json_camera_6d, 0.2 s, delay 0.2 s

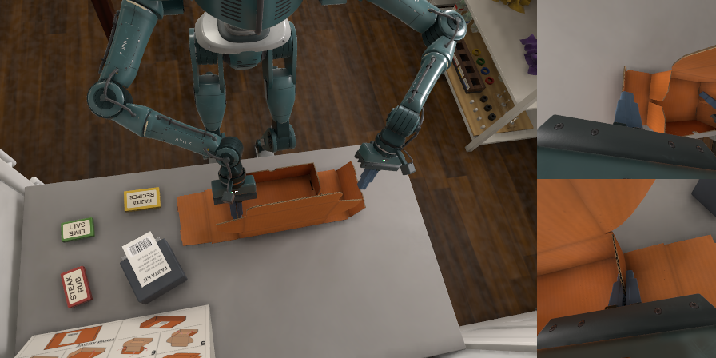R -85 107 1045, 5 83 56, -98 14 -13, 2. L 255 14 1033, -30 72 63, -93 -7 -36, 0. Base. Camera 1035, 8 -38 -92
{"right": {"position": [-0.085, 0.107, 1.045], "rotation": [0.182, 0.542, -0.820, -0.982, 0.140, -0.126], "gripper": 0.002}, "left": {"position": [0.255, 0.014, 1.033], "rotation": [0.211, 0.692, -0.691, -0.932, -0.071, -0.355], "gripper": 0.000}, "base": [0.000, 0.000, 0.000]}

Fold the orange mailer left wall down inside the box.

{"right": {"position": [-0.085, 0.108, 1.048], "rotation": [0.178, 0.536, -0.825, -0.983, 0.141, -0.120], "gripper": 0.000}, "left": {"position": [0.271, 0.029, 1.078], "rotation": [0.214, 0.724, -0.656, -0.854, -0.188, -0.486], "gripper": 0.000}, "base": [0.000, 0.000, 0.000]}
